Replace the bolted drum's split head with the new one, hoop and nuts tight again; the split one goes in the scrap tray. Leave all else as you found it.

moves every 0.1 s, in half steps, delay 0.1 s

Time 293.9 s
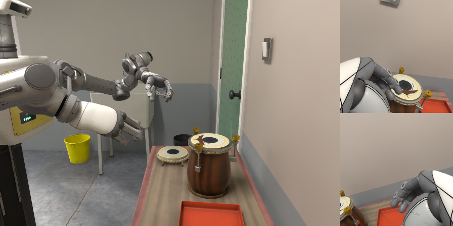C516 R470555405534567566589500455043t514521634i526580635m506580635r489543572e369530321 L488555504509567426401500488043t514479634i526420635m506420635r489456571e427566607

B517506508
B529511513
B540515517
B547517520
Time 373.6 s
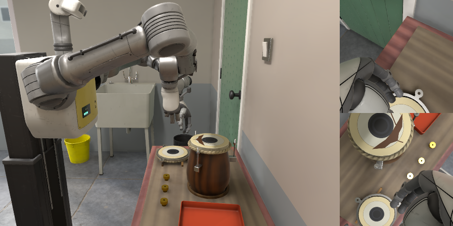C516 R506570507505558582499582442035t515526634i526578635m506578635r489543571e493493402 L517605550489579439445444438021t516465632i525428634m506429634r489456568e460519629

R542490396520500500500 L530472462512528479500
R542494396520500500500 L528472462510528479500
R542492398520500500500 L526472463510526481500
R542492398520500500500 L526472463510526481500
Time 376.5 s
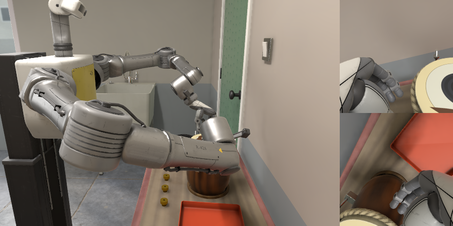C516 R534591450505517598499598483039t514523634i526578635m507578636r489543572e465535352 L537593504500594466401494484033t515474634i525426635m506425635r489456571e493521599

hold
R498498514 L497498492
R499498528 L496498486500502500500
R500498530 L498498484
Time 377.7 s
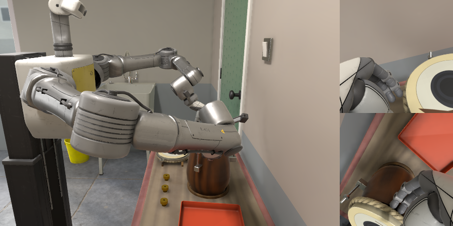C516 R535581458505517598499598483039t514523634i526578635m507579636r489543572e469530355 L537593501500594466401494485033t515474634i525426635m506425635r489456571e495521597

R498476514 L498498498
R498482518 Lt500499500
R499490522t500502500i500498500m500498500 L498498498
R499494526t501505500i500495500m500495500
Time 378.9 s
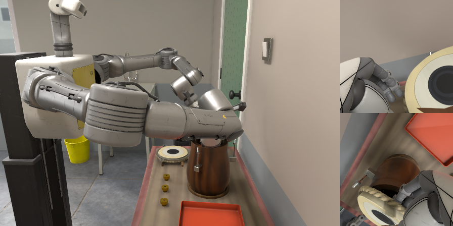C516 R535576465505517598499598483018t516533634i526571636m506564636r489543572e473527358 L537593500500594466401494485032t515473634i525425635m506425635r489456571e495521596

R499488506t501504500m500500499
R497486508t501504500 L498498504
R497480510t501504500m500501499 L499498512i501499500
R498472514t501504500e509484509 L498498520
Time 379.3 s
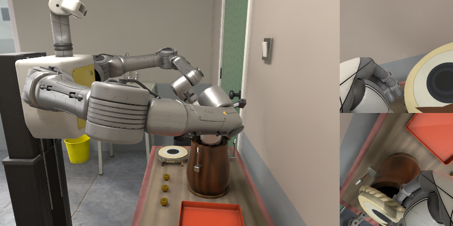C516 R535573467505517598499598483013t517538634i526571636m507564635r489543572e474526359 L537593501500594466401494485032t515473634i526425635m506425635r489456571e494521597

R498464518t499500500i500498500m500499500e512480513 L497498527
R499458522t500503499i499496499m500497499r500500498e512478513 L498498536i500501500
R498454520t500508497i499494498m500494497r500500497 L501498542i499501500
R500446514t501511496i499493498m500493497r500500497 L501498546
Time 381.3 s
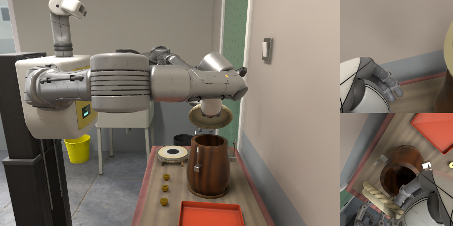C516 R536552471505517598499598483004t517543633i525565634m507562635r488547560e475514362 L538593517500594466401494485032t515473634i525425635m506425635r489456571e485519609

R494490481500510500500t500509496 L484498522
R490484463500518500500t500509496 L473498541
R484480446500528500500t500509497 L460498557
R482482430500534500500t500509497e434470455 L454498568e443482547
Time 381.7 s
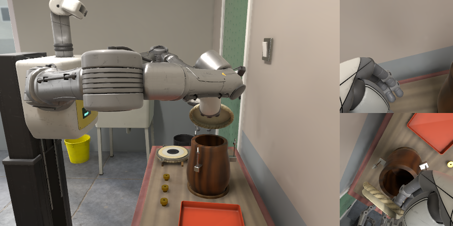C516 R535550465515518597497598483004t517543633i525565634m507561635r488547560e467511356 L534593523500594466401494485032t515473634i525425635m506425635r489456571e478518616

R481490422500536500500t500509497e428472456 L452498572
R482496418500536500500t500510497e427480458 L454498572
R484498417500536500500t500510497e427480464 L456500572
R484500417500536500500t500510497 L456498572
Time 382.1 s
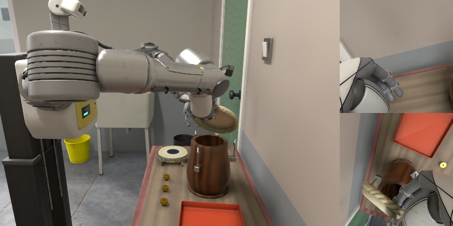C516 R532548448541517589492598484004t517543633i525565634m507561635r488547560e450505346 L524593539500594466401495485032t515473634i525425635m506425635r489456571e462513627

R482498419500538500500t500509496 L454498574
R482498419500538500500t499509496 L452500574
R482500419500538500500t499509496 L452506572
R485520425500534500500t499510497 L456514570
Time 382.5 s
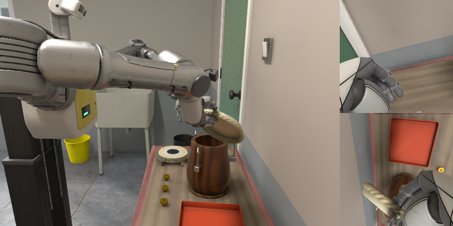C516 R530548429565517574489599487004t517543633i525565634m507561635r488547560e434502341 L515593555500594466401495485032t515473634i525425635m506425635r489456571e442509635

R489550437500530500500t499510497 L460526567
R493578455498522502500t499510497 L465538559
R495598478t499510496 L471546546
R497608494t499510496e535520504 L480552535
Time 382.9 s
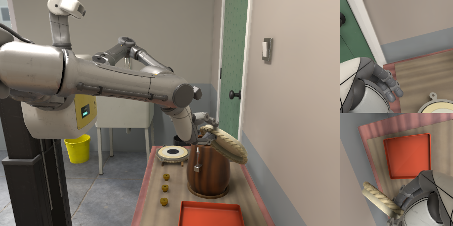C516 R528561417578517560486598490004t517543633i525565634m507562635r488547560e430505339 L506600569500594466401494485032t515473634i525425635m506425635r489456571e431508638

R498608500t499509496e541524505 L485556524
R498604500t499509496 L488558516
R496602500t499509496 L491560509
R496586498t499510497 L495556505
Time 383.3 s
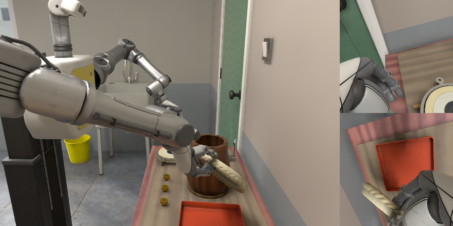C516 R529585416578517560486598489004t517543633i525565634m507561635r488547560e439511340 L504613573499594466401494485032t515473634i525425635m506425635r489456571e433512638

R498564498500502500500t499510497 L496548500
R498538500t499510497 L496530500e522518497
R496514500t499510496 L498512500e514506498
Rt499510496 Le508500499
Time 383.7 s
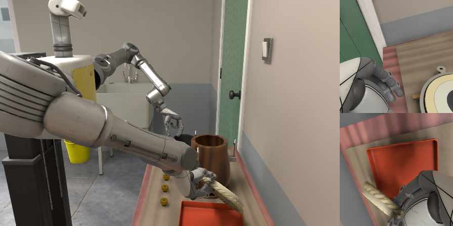C516 R529598416578517560486599490004t517543633i525565634m507561635r488547560e443515341 L503622574500594466401494485032t515473634i525425635m506425635r489456571e437516638

Rt499510496
Rt499509497
Rt499509497 L498498498
Rt499509497
R500498500t499510496
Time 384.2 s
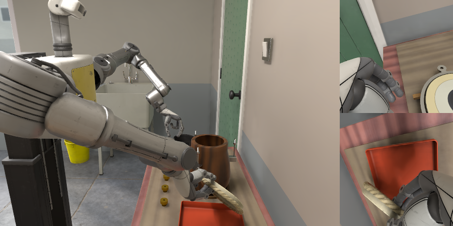C516 R528597416578518560486598489004t517543633i525565634m507561635r488547560e443515341 L503622574500594466401494485032t515473634i525425635m506425635r489456571e437516638

Rt499510496
Rt499510496
Rt499509497
Rt499509497
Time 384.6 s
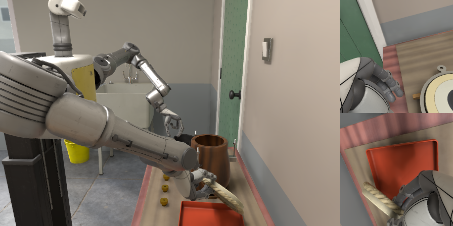C516 R529597416578518560486598489004t517543633i525565634m507561635r488547560e443515341 L503622574500594466401494485032t515473634i525425635m506425635r489456571e437516638

R498500502t499510497i500498500
R496512502t499510496
R496524500t499510496
R494534501t499509496m500494497
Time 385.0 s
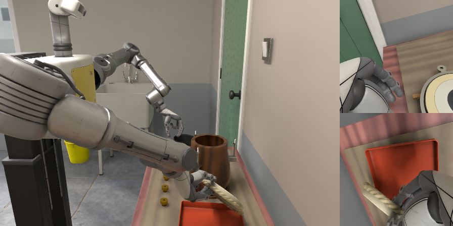C516 R529600416578518560486598489004t517543633i525566635m507561635r488547560e444517341 L503622574500594466401494485032t515473634i525425635m506425635r489456571e437516638

R492540501t498509497i500497499
R490540497t498509497
R487536491498500502500t498509497
R484534488t499510496m499493497e506510501
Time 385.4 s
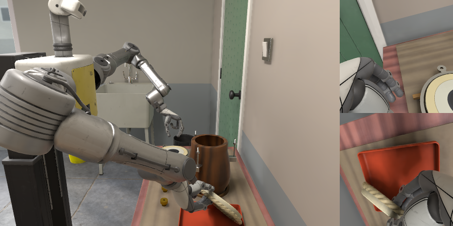C516 R527609416578518560485598489004t517543633i526565634m507561634r488547560e445522341 L503622574500594466401494485032t515473634i525425635m506425635r489456571e437516638

R483536490498500502500t499510496
R487538493498500502500t499510497
R491536495496500504500t499508497m500496498
R494520497491500511500t500503499i500499500m500499500
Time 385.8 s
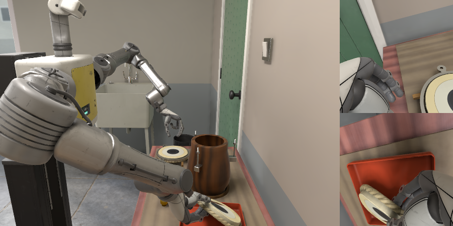C516 R524617414578521560483598488004t517543633i526566635m507561634r488547560e446526341 L503622574500594466401494485032t515473634i525425635m506425635r489456571e437516638

R494506497484500518500t500499500i500501500m500501500
R496502498480500522500
R498504500481500526500t500499500m500501500
R500506500479500529500t500499500i500501500m500502500
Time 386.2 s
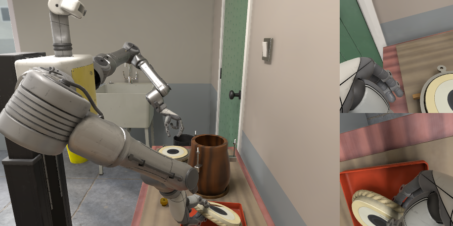C516 R524620413573540556468592476007t517542633i526567635m507562635r488547560e452522344 L503622574500594466401494485032t515473634i525425635m506425635r489456571e437516638

R502508500477500529500t500497500i500503500m500503500e550482530
R502510502477500529500t499491500i500508500m500508500r500499503
R502512502477500529500t498487500i500513500m500511500r501497507
R500514502479500527500t498485501i499517500m500513501r501497507
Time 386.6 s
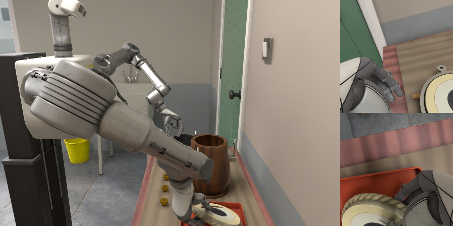C516 R524623413561563547450577461023t516533633i526576635m507570635r489545563e462519351 L503622574500594466401494485032t515473634i525425635m506425635r489456571e437516638

R500518500482502522500t498486501i499517500m500512501r500498507
R498520496486502518500t498487500i500512500m500512500
R495520495488500516500t498488500i500507500m500511500r500500503
R489518491489500513500t498491500i500504501m500509500
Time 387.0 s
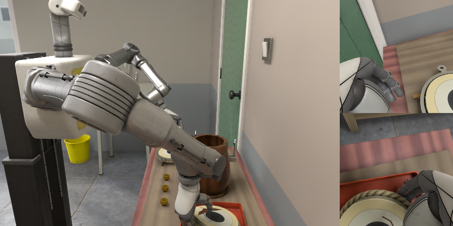C516 R523628412551577539439564454057t513516634i525593635m507586635r489543570e470520356 L503622574500594466401494485032t515473634i525425635m506425635r489456571e437516638

R486516487491500511500
R482514486491500511500
R480512484491500511500t500499500
R480508484489500513500i501502499
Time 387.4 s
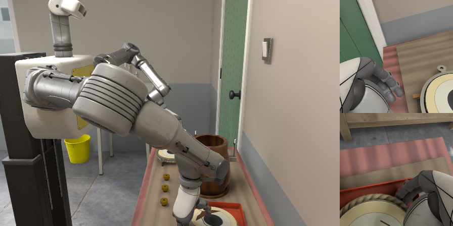C516 R520631409544583534434555450064t512511634i525592636m507591635r489544571e472521358 L503622574500594466401494485032t515473634i525425635m506425635r489456571e437516638

R480504484489500513500i501504499
R486496487489500513500i501506499
R489488491491500511500i501506500
R493490495i500502500
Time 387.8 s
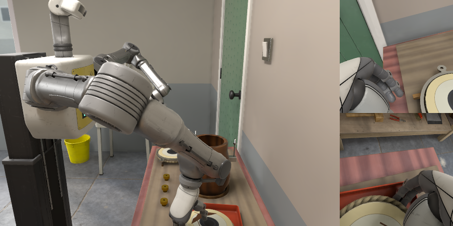C516 R516631406535590527429545446067t512511634i526597635m507591635r489544571e474521360 L503622574500594466401494485032t515473634i525425635m506425635r489456571e437516638

Ri500498500
Ri500496500
Ri500496500
Ri500497500
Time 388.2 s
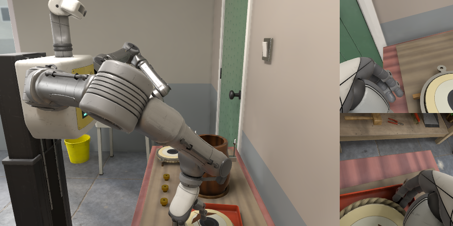C516 R516631406535590527429544445065t512511634i526593635m507591635r489544571e474520360 L503622574500594466401494485032t515473634i525425635m506425635r489456571e437516638

Ri500497500
hold
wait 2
R502502502496500504500t499496500i500503500m500503500
R506504503495500507500t499493500i500507500m500507500
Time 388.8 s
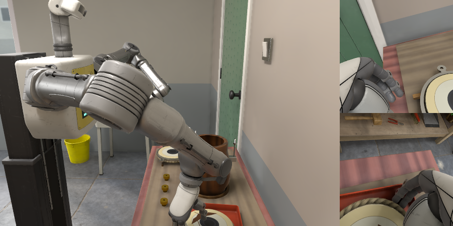C516 R516631406534590526428543445066t512510634i526592635m507592635r489544571e475521361 L503622574500594466401494485032t515473634i525425635m506425635r489456571e437516638

R507506507495500507500t498490500i500510500m500510500
R507506505495500507500
R505504505495500507500
R504504504493500509500
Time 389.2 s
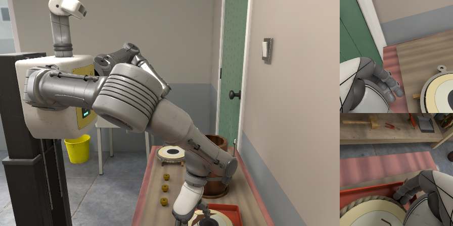C516 R518632407529593522426536443085t510500634i526601635m507601635r489544571e479522365 L503622574500594466401494485032t515473634i525425635m506425635r489456571e437516638

R502504502493500509500
R500502500495500507500m500501500
R496498496495500505500
R493492493496500504500m500502500
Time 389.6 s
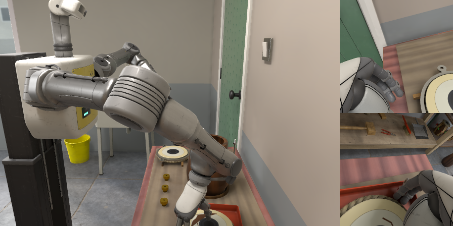C516 R518633407523596518424529442085t510500634i526601635m507602635r489544571e482523368 L503622574500594466401494485032t515473634i525425635m506425635r489456571e437516638

R491482493m500501500
R489474493502500498500
R493482495m500499500
hold
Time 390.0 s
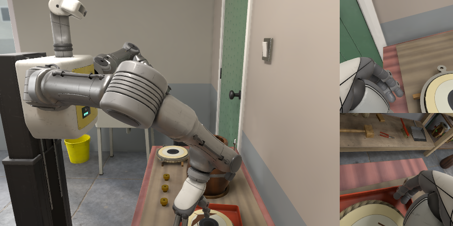C516 R516629406523596518424529442086t510500634i526601635m507603635r489544571e480521366 L503622574500594466401494485032t515473634i525425635m506425635r489456571e437516638

hold
R498498500
R498494498
R498480498
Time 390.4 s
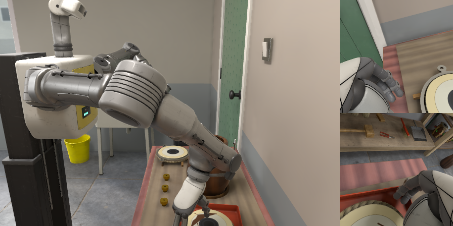C516 R516629406523596518424529442086t510500634i526601635m507602635r489544571e480521366 L503622574500594466401494485032t515473634i525425635m506425635r489456571e437516638

R496464500i500497500m500498500
R493454507500494498500t501504500i500493500m500495500e496464502
R486452516498486496500t501507500i500490500m500492500e496466502
R477468527497478494500t502510500i500490500m500490500e501478506
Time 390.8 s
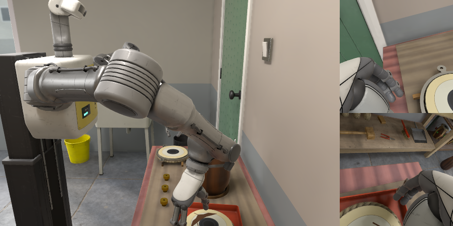C516 R515620408523595518427530438076t511504634i526595635m507597635r489544571e478514365 L503622574500594466401494485032t515473634i525425635m506425635r489456571e437516638

R472486536497470494500t502510500i500490500m500489500e510484515
R468494540497466492500t502510500i500490500m500489500
R466494540497464492500t502510500i500489500m500489500
R467494542497464494500t502510500i500490500m500489500
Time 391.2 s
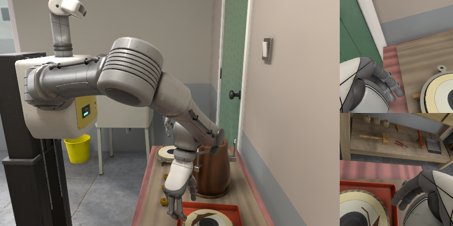C516 R509618417524595522447532422050t513516634i526581635m507583635r489544571e480510368 L503622574500594466401494485032t515473634i525425635m506425635r489456571e437516638

R467494542495464493500t502510500i500496500m500495500
R466494540495466493500t499500500i499500500m500499500
R466496540497466492500t500502499i499497500m500497499r500500499
R468496540497464492500t500499500i500499500m500498500r500500501
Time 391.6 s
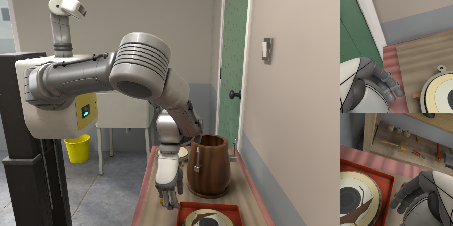C516 R502617426523594526471532410039t514522634i525577635m507577635r489544571e484509374 L503622574500594466401494485032t515473634i525425635m506425635r489456571e437516638

R466494540497464494500t501504500i500498500m500498500r500500501
R466494540497466494500t500502500e525492543
R468494540497466492500t500504500i500498500m500498500r500500497
R469494542497464492500t500501500i501500500m500499500r500500499
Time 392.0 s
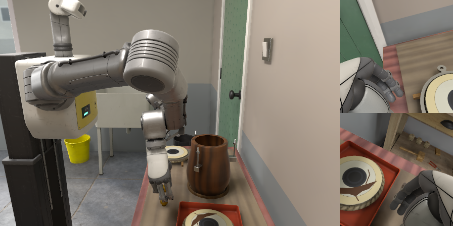C516 R495616435521593529498530405033t514525634i525574635m507575635r489544571e489507383 L503622574500594466401494485032t515473634i525425635m506425635r489456571e437516638

R469496542497464492500t500502500i500499500m500499500
R471496546497466492500t500500501i500501500m500501500r500500502
R476496549497466492500r500500501
R482496554495466493500
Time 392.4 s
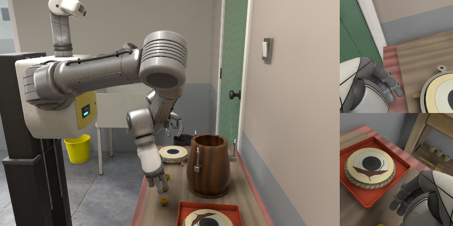C516 R489615446518593532525527407032t515526635i526575635m507575635r489544571e495508395 L503622574500594466401494485032t515473634i525425635m506425635r489456571e437516638

R487498560497466492500e525502580
R494498567497464492500t500500499
R498498571497464492500
R501498574497464492500
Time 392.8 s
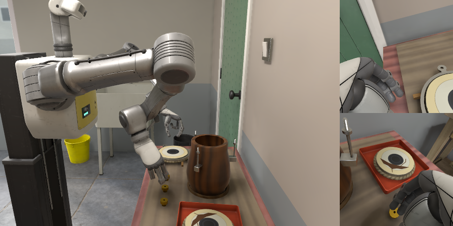C516 R488615460514593533550522416032t515526634i526575635m507575635r489544571e501509412 L503622574500594466401494485032t515473634i525425635m506425635r489456571e437516638

R505498576497464492500
R505498578497466492500
R505498580499466492500e502494572
R505498580499464492500
